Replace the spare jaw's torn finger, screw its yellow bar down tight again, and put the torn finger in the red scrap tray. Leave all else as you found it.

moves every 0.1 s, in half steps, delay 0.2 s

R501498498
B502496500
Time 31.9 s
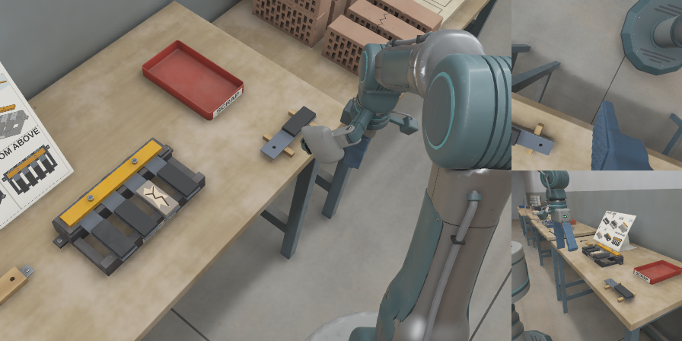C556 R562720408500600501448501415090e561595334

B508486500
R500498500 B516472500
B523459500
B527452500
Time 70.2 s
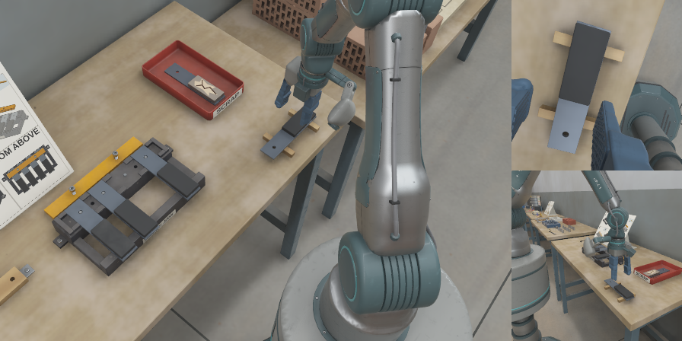C556 R545754462499600500577501436057e553614403

hold
R500522500
R500546500
R500562500
R500560500
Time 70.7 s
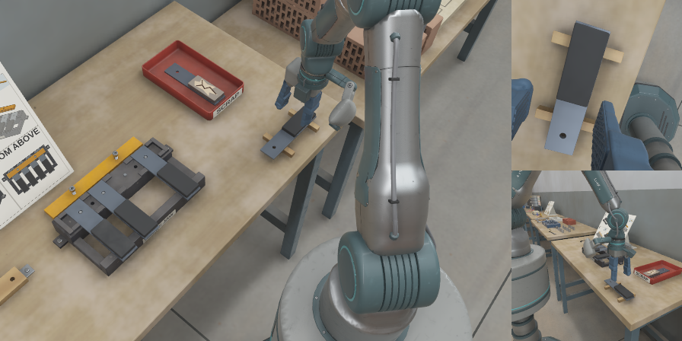C556 R545755462500600500578500437057e553615405

R496548501
R495532503
R496514501
hold
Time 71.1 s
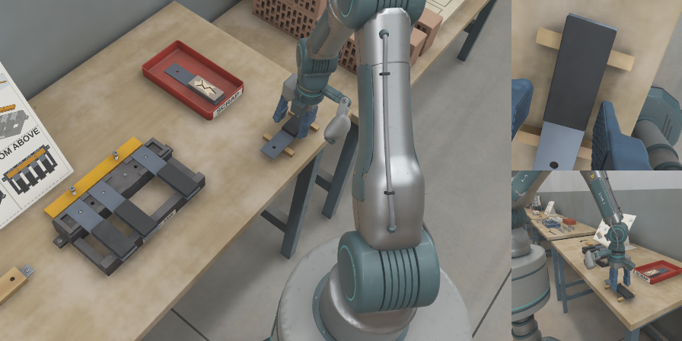C556 R545768462500600500577500437057e552623412

hold
R499496498500498500460
R499496498500498500460
R499496498500500500460
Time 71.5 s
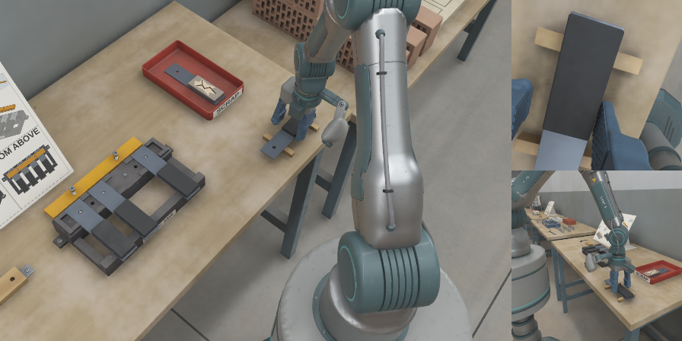C556 R544770463500600500578500437057e551624414

R501496498500500500460
R501498498500500500490
R501498498500500500490
R501498498500500500490
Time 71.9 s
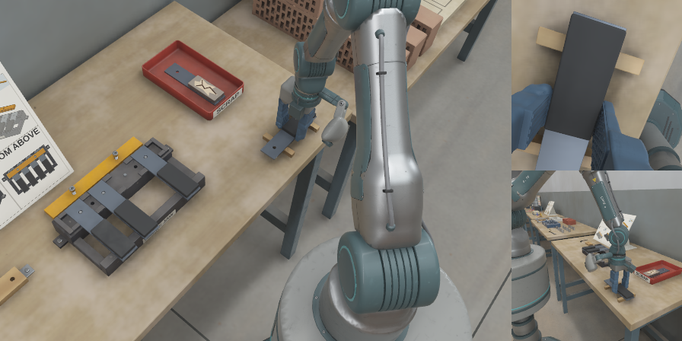C556 R544770463500600500578500438040e551624414

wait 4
R499472498
R499446496
R497422495
R489416488502504499500
R465434478502518499500
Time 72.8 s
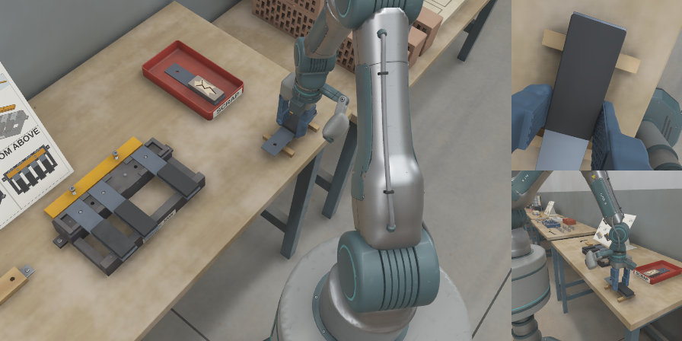C556 R544765463500600499578500437040e551621411

R438462462500532500500
R414486448498544501500
R399492440501550502500
R392496433501554502500
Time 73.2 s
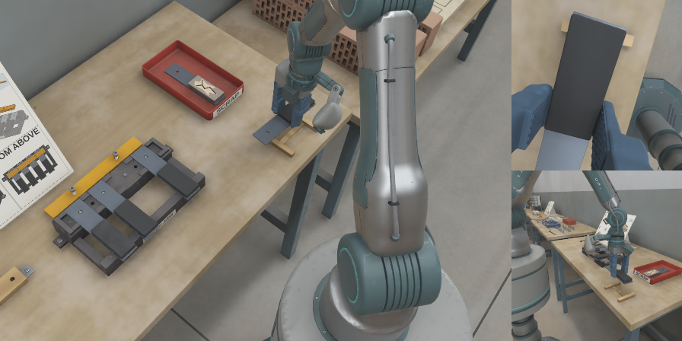C556 R535753457501600500567499426040e546612400

R391496431501554502500
R392496433499554502500
R392496433499554502500
R392496433501554502500
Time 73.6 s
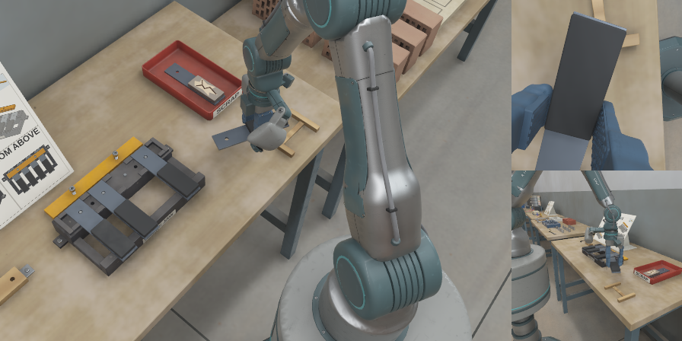C556 R512753444501600500533500406040e534610393

R392496433501554502500
R392496433501554504500
R392496433499554504500
R390496434501554502500
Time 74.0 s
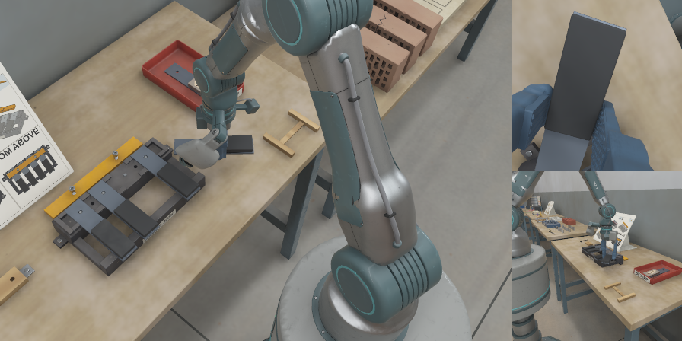C556 R490753431500600500494500400040e522611386

R390496434501554502500
R394496435501552502500
R404500440499548502500
R429512459499536502500
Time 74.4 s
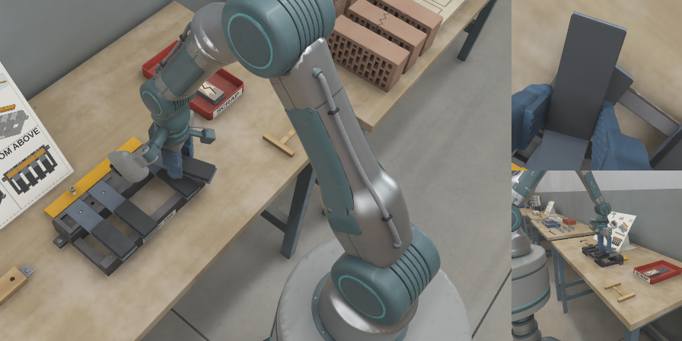C556 R467753417500600500456500410040e511613378

R458528474501522502500
R483534490
R497532497
R500518500
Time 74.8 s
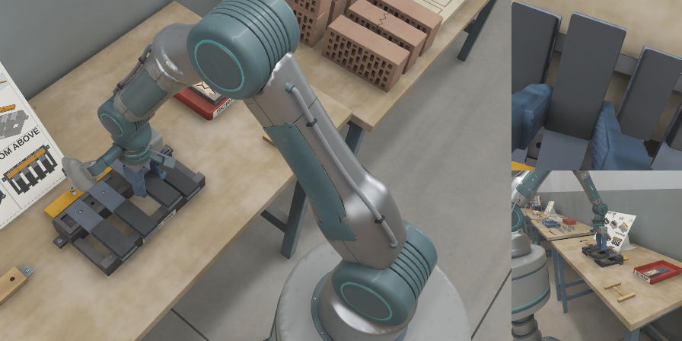C556 R454756409499600500438499422040e504616376

R502504499
R502494499500500500500
hold
R502496499
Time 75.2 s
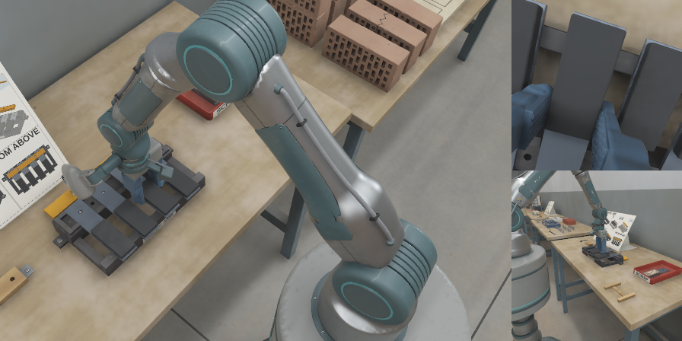C556 R454761409498600500437499422040e502619378

R502500499
R502504501501500498500
R502506501
R502504499
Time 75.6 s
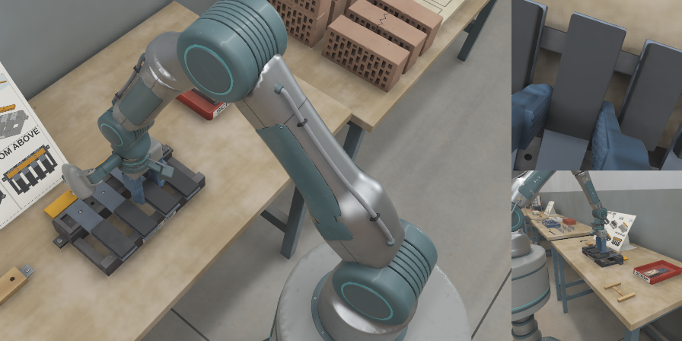C556 R454761409498600500437499422040e501619378

R501504498
R501502498
R501500498
hold
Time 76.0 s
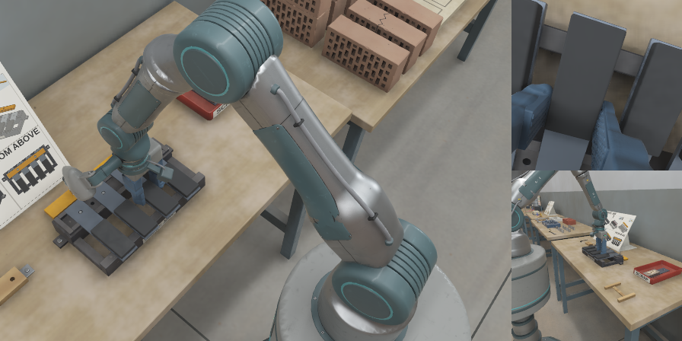C556 R454763409499600500437500422040e500621378

hold
R501498498500500500510
R502498499500500500504
hold
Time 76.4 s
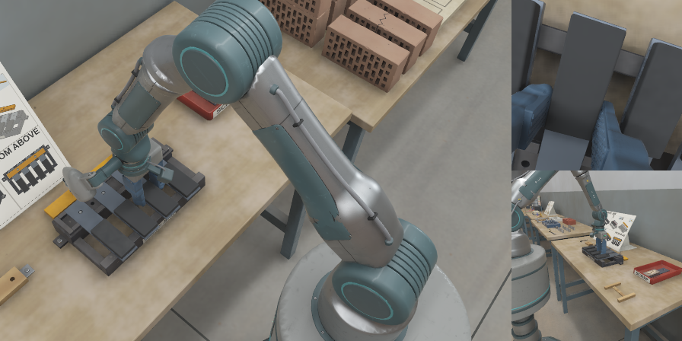C556 R454764409499600501437500422040e500621378

hold
hold
hold
R501488498
R501470496
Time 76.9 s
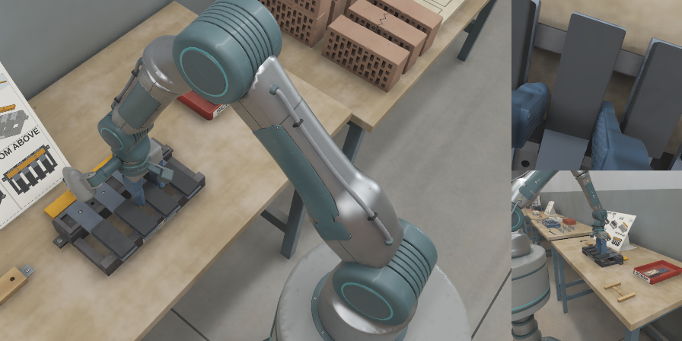C556 R454764409499600501437500422045e500621378

R498454499500496500500
R492450502498486501500
R484460510496468499500
R472480520496446499500
